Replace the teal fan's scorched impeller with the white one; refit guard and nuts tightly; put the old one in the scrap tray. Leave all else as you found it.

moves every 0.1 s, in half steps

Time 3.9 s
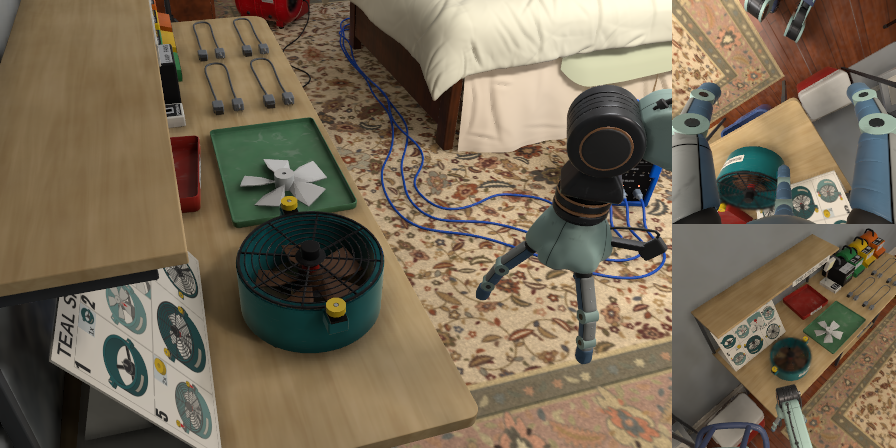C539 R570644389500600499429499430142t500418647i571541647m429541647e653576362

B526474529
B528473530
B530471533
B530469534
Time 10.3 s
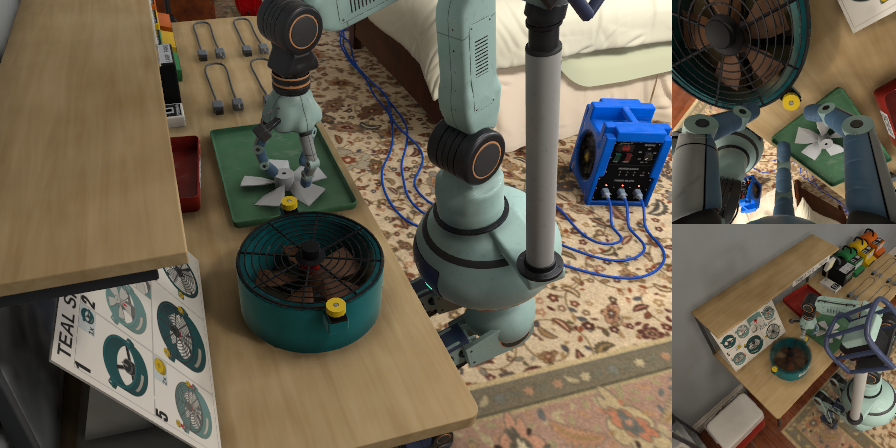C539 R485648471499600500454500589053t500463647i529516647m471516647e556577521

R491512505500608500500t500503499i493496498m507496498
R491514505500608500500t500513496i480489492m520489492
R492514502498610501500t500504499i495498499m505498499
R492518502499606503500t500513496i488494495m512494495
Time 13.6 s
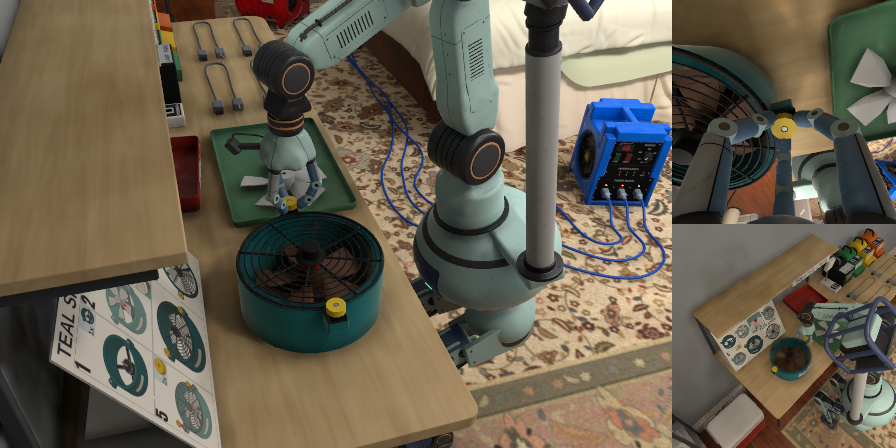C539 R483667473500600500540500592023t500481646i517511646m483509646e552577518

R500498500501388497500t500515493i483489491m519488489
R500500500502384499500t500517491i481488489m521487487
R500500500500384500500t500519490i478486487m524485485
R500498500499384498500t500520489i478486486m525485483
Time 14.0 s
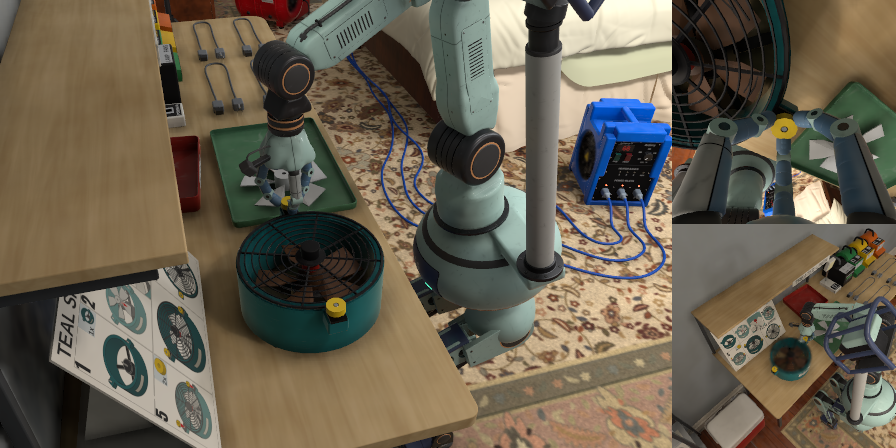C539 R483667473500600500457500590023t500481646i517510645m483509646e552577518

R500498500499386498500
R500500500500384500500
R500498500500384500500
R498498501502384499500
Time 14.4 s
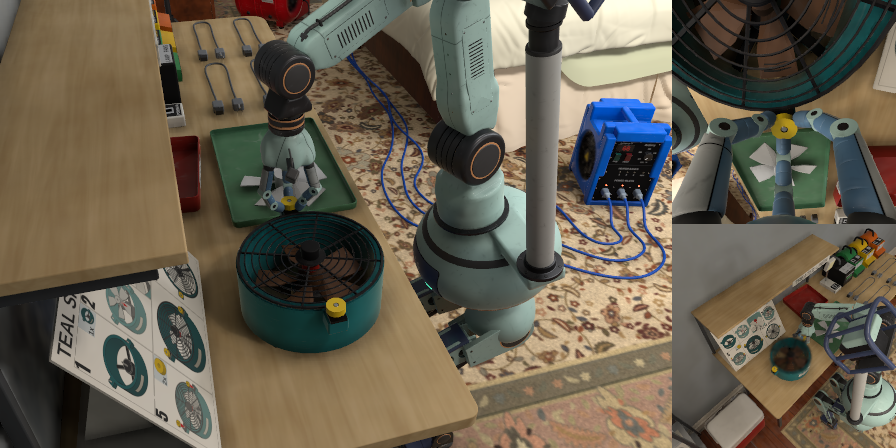C539 R483667473499600500407500537022t500482646i517510645m483509646e552577518

R498500501501384497500
R500498500501384497500
R498498501500384500500
R498500501500384500500
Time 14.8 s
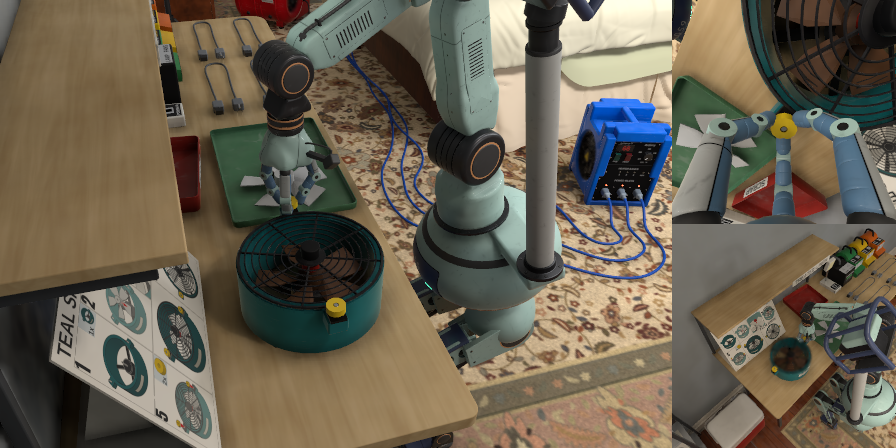C539 R483667473500600500417500444022t500481646i517510645m483509646e552577518

R500498500500384500500
R499498498502384499500
R499498498502382499500
R499498498501386497500
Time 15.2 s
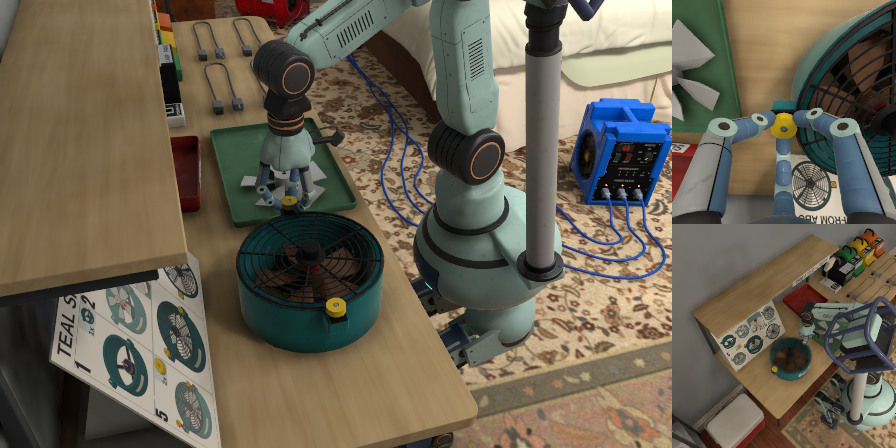C539 R483667473500600500489500401022t500481646i517510645m483509646e552577518

R500498500499384498500
R500498500500382500500
R499498498500384500500
R499498498500386500500
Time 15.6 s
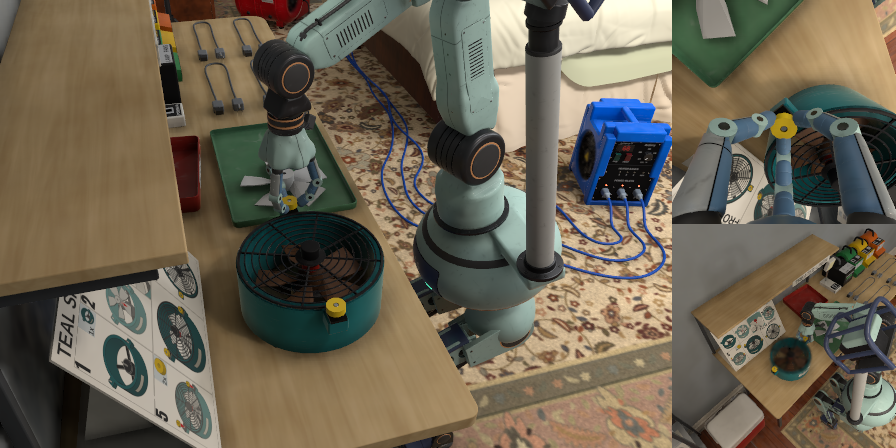C539 R483667473500600500569500427022t500481646i517510645m483509646e552577518

R499498498500386500500
R499498498500384500500
R500498500502386499500
R500498500500392500500t499516492i483489490m519488488
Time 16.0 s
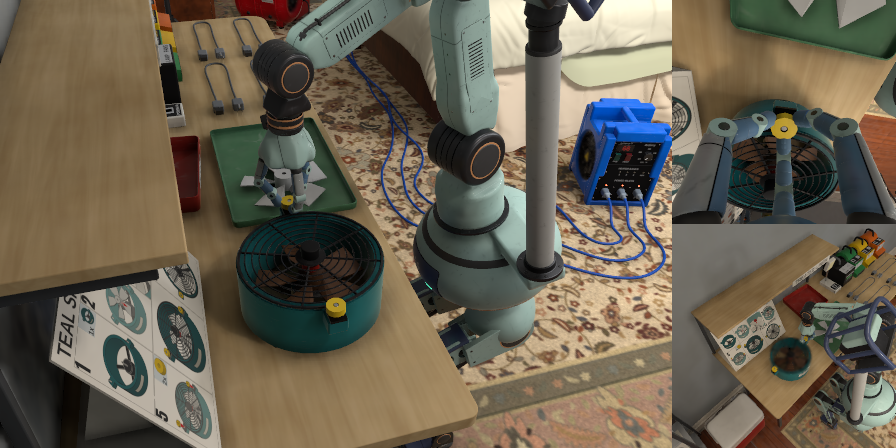C539 R483667473500600500600500504022t500481646i517510645m483509646e552577518

R502498499500432500500t500505498i494496498m507496497
R502500499500480500500t500499500i501500500m499500500
R500500500500510500500t500497500i503502500m498502500
R500502500500530500500t500496500i504502500m496503500
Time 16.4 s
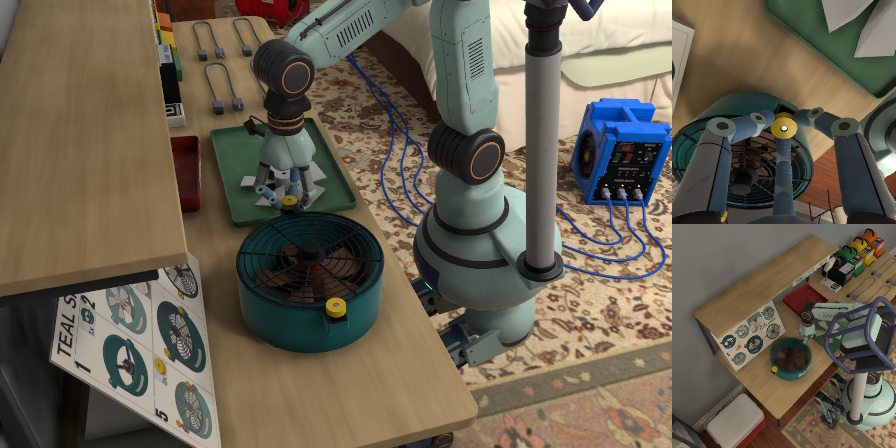C539 R483667473500600500595500532026t500479646i519511646m482510646e552577518

R500502500500564500500t500491500i508505500m492505500
R500500500500598500500i506504500
R500500500500614500500t500495500i503502500
R500500500500616500500m498501500
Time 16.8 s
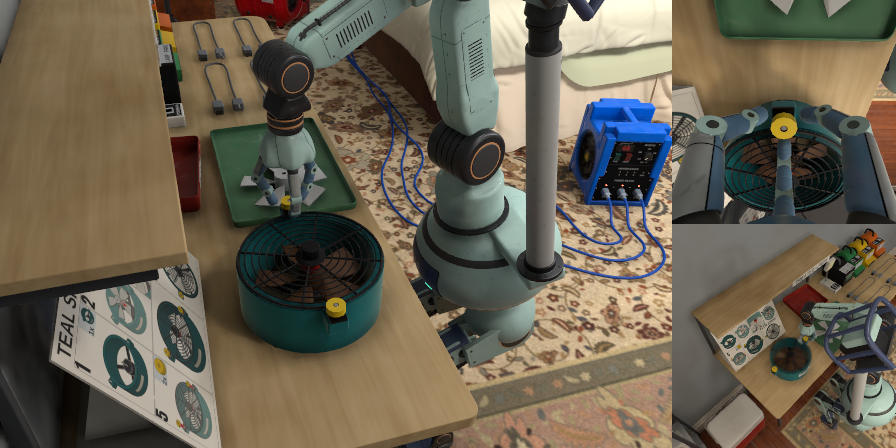C539 R483667473500600500594500466043t500470646i526515646m475515646e552577518

R500500500501616502500i500500501
R500500500501616502500
R500500500498616501500
R500500500498616501500
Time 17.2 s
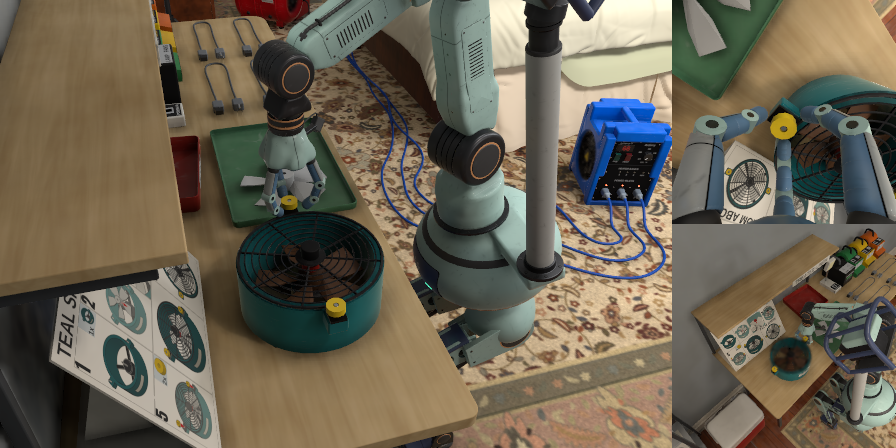C539 R483667473500600500544500410044t500470646i526515647m474515646e552577518

R500500500500614500500
R500500500500618500500
R500500500500618500500
R500500500501616502500
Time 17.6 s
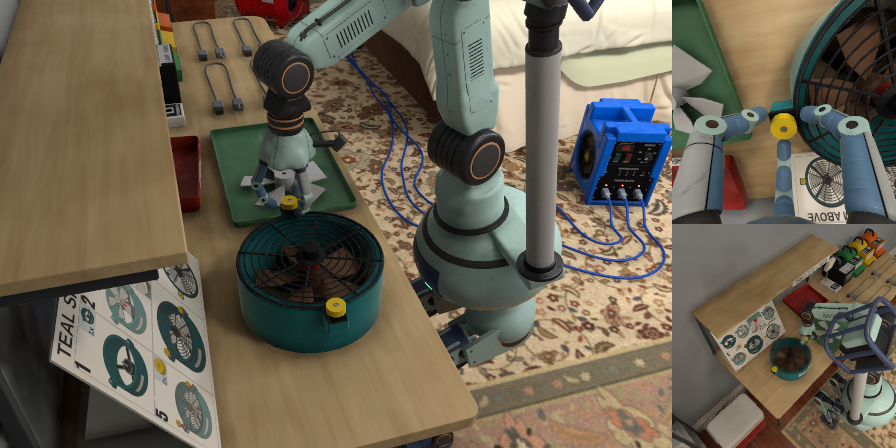C539 R483667473500600500450500413043t500470646i526515647m474515646e552577518

R500500500501616502500
R500500500498616501500
R500500500498616501500
R500500500500618500500
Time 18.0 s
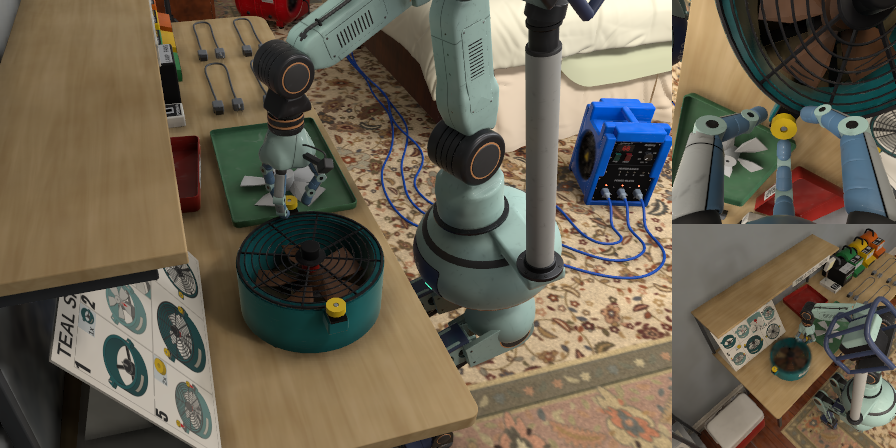C539 R483667473500600500402500481043t500470646i526515647m474515646e552577518

R500500500500618500500
R500500500501616502500
R500500500501616502500
R500500500498616501500
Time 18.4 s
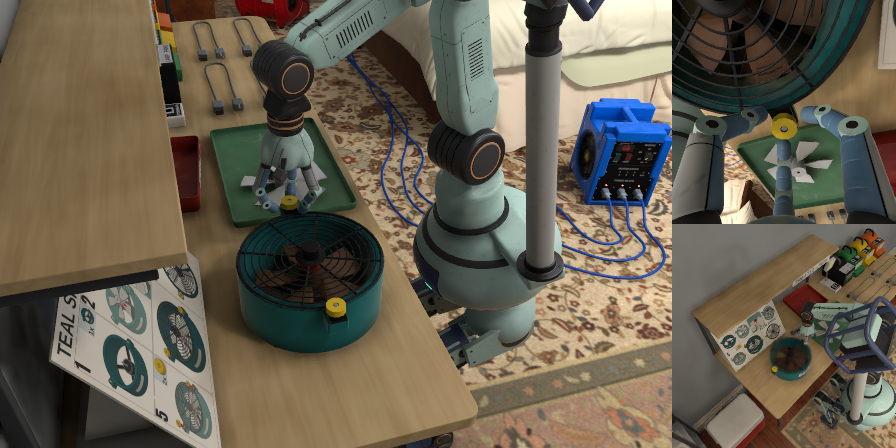C539 R483667473500600501423500564043t500470646i526515647m474515646e552577518

R500500500498616501500
R500500500501616502500t500505500i495497500m504498500
R500500500501616502500
R500500500501614502500t500505500i495497500
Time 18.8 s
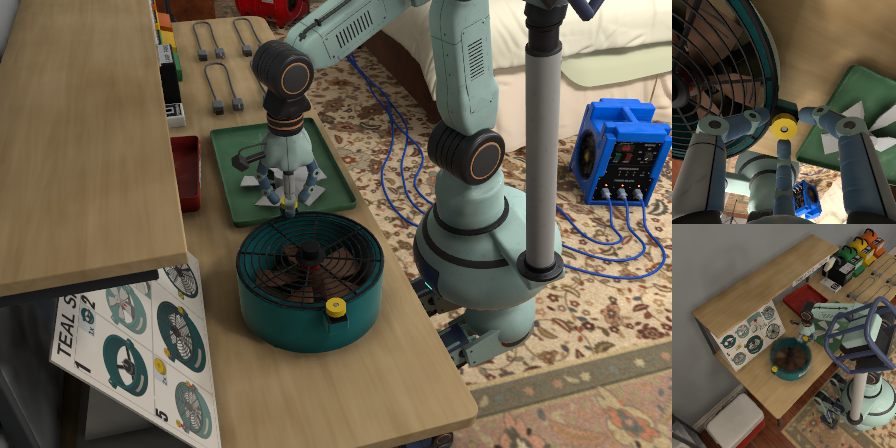C539 R483667473500600500500500600037t500474646i523513647m476514646e552577518

R500500500498616501500t500505500i495497500m504498500
R500500500498610501500t500505500i495497500m503498500
R500500500500570500500t500505500i495497499m504498500
R500500500500524500500t500505500i499500499m504498500
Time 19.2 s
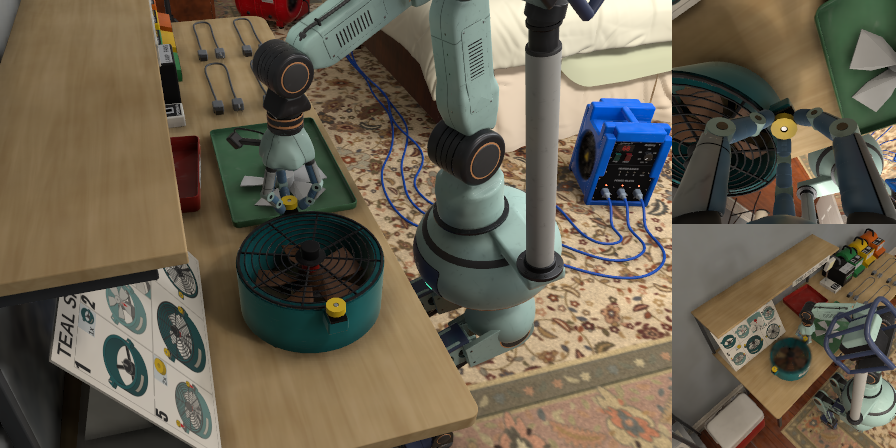C539 R483667473500600500564500577028t500479647i519511647m480512646e552577518

Rt500499500m504498500
Rt500504498i493497497m504497498
R500500500500492500500t500510495i485491493m511493494
R500500500500450500500t500516493i479488489m517489490
